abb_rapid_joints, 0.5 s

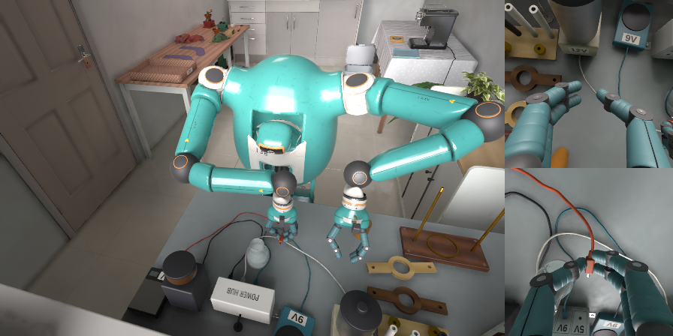R joints 73 17 -73 100 65 -93 -4, 332 58 61, 2 -1 -100, -14 99 -1, 5, tips 0 -10 143, 12 12 144, -12 12 146. L joints 84 79 -96 136 -132 64 0, 401 253 128, 43 2 -90, 2 -100 -1, 21, tips 0 20 146, 12 -18 147, -12 -18 147. Torso joints 483. Base. Camera 881 147 828, -73 -23 -65, -26 96 -5
T_ROB_R: MoveAbsJ [73.0,17.5,-73.2,100.0,64.7,-92.9,-3.6], vmax, fine, tool0;
T_ROB_R: g_MoveTo 4.9;
T_ROB_R: Set_thumb [0.0,-10.2,143.0];
T_ROB_R: Set_index [11.5,11.8,144.5];
T_ROB_R: Set_middle [-11.5,11.7,146.1];
T_ROB_L: MoveAbsJ [84.4,79.4,-96.1,136.1,-131.9,63.7,0.1], vmax, fine, tool0;
T_ROB_L: g_MoveTo 20.9;
T_ROB_L: Set_thumb [0.0,19.6,145.5];
T_ROB_L: Set_index [11.5,-18.4,146.7];
T_ROB_L: Set_middle [-11.5,-18.4,146.5];
Set_torso [482.7];
Set_base [0.0,0.0,0.0];

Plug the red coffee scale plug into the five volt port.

T_ROB_R: MoveAbsJ [77.3,10.2,-71.0,75.3,66.5,-87.5,-19.4], vmax, fine, tool0;
T_ROB_R: g_MoveTo 0.0;
T_ROB_R: Set_thumb [0.0,13.5,128.8];
T_ROB_R: Set_index [11.5,-5.6,136.5];
T_ROB_R: Set_middle [-11.5,-10.7,135.5];
T_ROB_L: MoveAbsJ [84.4,79.4,-96.1,136.1,-131.9,63.6,0.1], vmax, fine, tool0;
T_ROB_L: g_MoveTo 20.7;
T_ROB_L: Set_thumb [0.0,19.4,145.4];
T_ROB_L: Set_index [11.5,-19.5,147.0];
T_ROB_L: Set_middle [-11.5,-18.1,146.4];
Set_base [-0.1,0.0,0.0];
